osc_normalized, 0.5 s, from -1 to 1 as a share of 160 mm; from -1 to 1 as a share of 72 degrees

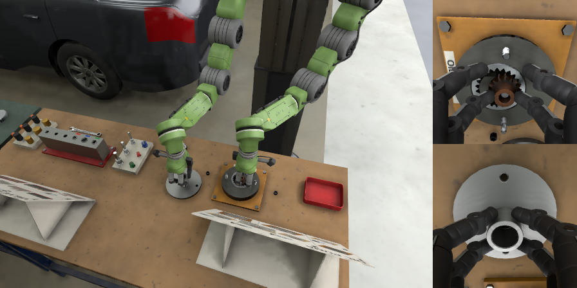R 576 -280 39, 0 0 -100, -100 0 0, 13, tips 19 -14 146, 18 15 146, -18 16 146, -18 -16 146. L 529 -50 59, 0 0 -100, 100 -1 0, 36, tips 18 26 147, 18 -26 147, -18 -19 149, -18 19 148. Base. Camera 1067 32 885, -61 -21 -76, -28 96 -4

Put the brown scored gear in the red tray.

[0.004, 0.000, 0.104, 0.000, 0.000, 0.000, 0.63, -0.001, -0.063, 0.009, -0.003, 0.081, 0.013, -0.003, 0.081, 0.014, -0.003, -0.077, 0.013, -0.018, 0.165, 0.230, 0.000, 0.000, 0.000, 0.43, 0.000, 0.000, 0.000, 0.000, 0.000, 0.000, 0.000, 0.000, 0.000, 0.000, 0.000, 0.000, 0.000, 0.000, 0.000]
